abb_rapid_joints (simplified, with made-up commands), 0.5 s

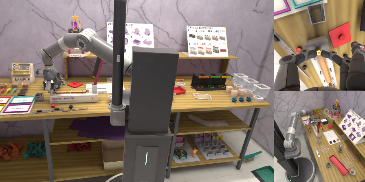R joints -73 59 -22 62 -6 70 45, 435 617 90, 13 -2 -99, 98 -17 13, 10, tips 0 -19 158, 30 106 171, 0 14 161, -30 106 171. Torso joints 734. Base. Camera -1008 150 739, 91 -8 -40, -6 -100 7
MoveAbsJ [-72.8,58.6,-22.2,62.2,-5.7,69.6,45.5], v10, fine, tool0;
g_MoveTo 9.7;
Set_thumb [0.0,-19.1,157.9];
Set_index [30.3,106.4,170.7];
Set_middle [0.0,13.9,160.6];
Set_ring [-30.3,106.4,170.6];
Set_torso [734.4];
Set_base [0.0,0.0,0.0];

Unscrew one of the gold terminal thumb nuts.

MoveAbsJ [-61.4,52.7,-4.2,70.2,-12.5,57.8,-8.1], v150, fine, tool0;
g_MoveTo 0.0;
Set_thumb [0.0,-9.4,152.8];
Set_index [30.3,99.4,174.7];
Set_middle [0.0,-1.1,151.4];
Set_ring [-30.3,97.7,174.8];
Set_base [-0.1,0.0,0.0];
